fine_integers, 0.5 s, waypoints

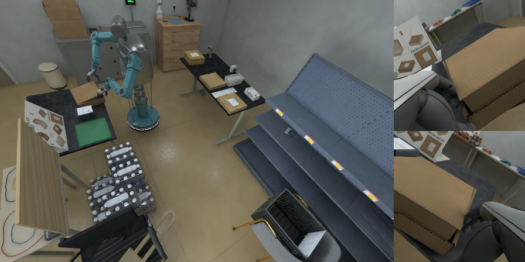R 439 -157 841, -9 23 -97, 99 11 -7, 71, tips 15 4 125, 21 90 125, 4 90 125. L 408 113 838, 2 -23 -97, -99 -15 2, 41, tips 15 -19 124, 21 -75 125, 4 -75 125. Base. Camera 384 1678 2104, -42 -46 -78, -85 50 16
43859,-15684,84131,-19579,-21602,-1558,7137,1541,370,12456,2118,8991,12515,445,9023,12518,40759,11261,83815,22520,-19303,2465,4100,1539,-1879,12397,2112,-7505,12503,430,-7453,12487,0,0,0

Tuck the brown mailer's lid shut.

43055,-14417,84401,-18901,-22061,-1604,7003,1504,287,12448,2907,8763,12622,450,9037,12518,40314,10143,84076,22016,-19738,2493,4034,1526,-1892,12397,2612,-7406,12605,434,-7434,12482,-4748,0,-4
